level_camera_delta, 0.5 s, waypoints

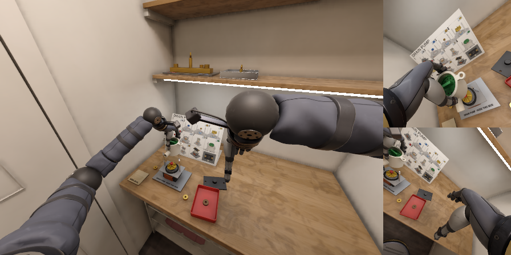R 115 270 283, 0 100 0, 38 0 93, 96, tips 15 -12 123, 21 106 124, 4 106 125, -13 107 122, -28 104 102. L -99 399 563, 0 100 1, -42 1 -91, 72, tips 16 -5 125, 24 -90 126, 6 -92 125, -10 -43 56, -22 -42 51. Base. Camera 653, 0 48 88, 100 0 0

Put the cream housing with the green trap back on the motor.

R500500500500500500500t500500500 L484509493499503501485t501481499i499509500m500510499r500500500l500500500 B500500500
